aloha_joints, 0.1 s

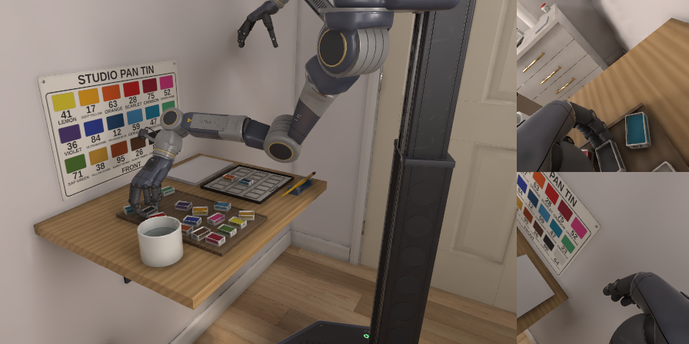R joints 92 88 -45 111 93 -98 18, 366 -383 409, 0 0 -100, 100 0 0, 96, tips 15 -12 123, 21 106 124, 4 106 125, -13 107 122, -28 104 102. L joints -44 44 43 54 -66 -84 83, 567 124 27, 0 2 -100, -34 -94 -2, 38, tips 15 -19 124, 24 -72 125, 6 -72 125, -10 -40 66, -21 -39 59. Torso joints 674. Base. Camera 117 965 495, 17 -91 -37, -98 -18 0
[-0.760, 0.767, 0.745, 0.942, -1.149, -1.458, 1.441, 0.39, 0.015, -0.019, 0.124, 0.024, -0.072, 0.125, 0.006, -0.072, 0.125, -0.010, -0.040, 0.066, -0.021, -0.039, 0.059, 1.611, 1.534, -0.779, 1.941, 1.620, -1.709, 0.319, 1.00, 0.015, -0.012, 0.123, 0.021, 0.106, 0.124, 0.004, 0.106, 0.125, -0.013, 0.107, 0.122, -0.028, 0.104, 0.102, 0.674, 0.000, 0.000, 0.000]

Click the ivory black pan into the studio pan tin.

[-0.759, 0.767, 0.745, 0.942, -1.149, -1.458, 1.441, 0.20, 0.018, -0.048, 0.116, 0.022, -0.058, 0.122, 0.006, -0.059, 0.121, -0.010, -0.040, 0.063, -0.021, -0.039, 0.057, 1.612, 1.534, -0.780, 1.941, 1.620, -1.709, 0.319, 1.00, 0.015, -0.012, 0.123, 0.021, 0.106, 0.124, 0.004, 0.106, 0.125, -0.013, 0.107, 0.122, -0.028, 0.104, 0.102, 0.674, 0.000, 0.000, 0.000]
